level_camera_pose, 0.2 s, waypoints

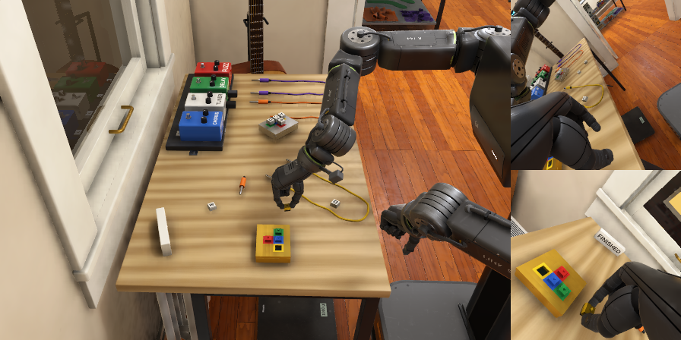R 60 726 770, 1 100 1, -100 1 -7, 4, tips 12 27 105, 13 49 105, 6 37 55, -8 33 49, -18 33 45. L 275 675 607, 0 100 0, 14 0 -99, 15, tips 13 -20 104, 13 -59 106, 5 -36 63, -8 -34 55, -18 -33 50. Base. Camera 801, -1 63 78, 100 1 0
R515682442501600501400501493004t500500500i500500500m500500500r500500500l500500500 L569669402500600500514500401015t500500500i500500500m500500500r500500500l500500500 B500500500

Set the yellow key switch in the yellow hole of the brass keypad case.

R512682426500600501400500500001t502509498i501492497m500500499r500501499l500501500 Lm500500499
